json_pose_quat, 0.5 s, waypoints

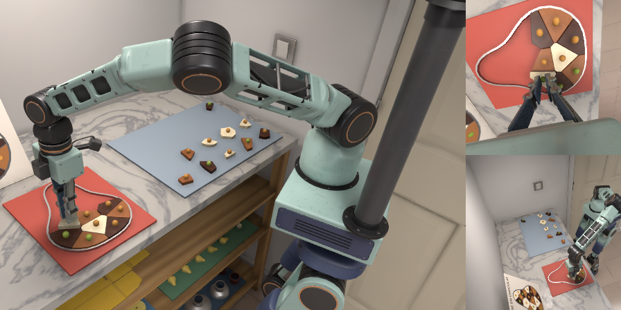R 551 293 50, 0 1 -100, -97 24 0, 12. Base. Camera -31 780 719, 29 -77 -56, -90 -42 10
{"arm": {"position": [0.551, 0.293, 0.050], "rotation": [0.002, -0.616, 0.788, 0.004], "gripper": 0.012}, "base": [0.000, 0.000, 0.000]}

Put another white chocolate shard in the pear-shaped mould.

{"arm": {"position": [0.549, 0.292, 0.041], "rotation": [0.002, -0.613, 0.790, 0.004], "gripper": 0.000}, "base": [0.000, -0.001, 0.000]}
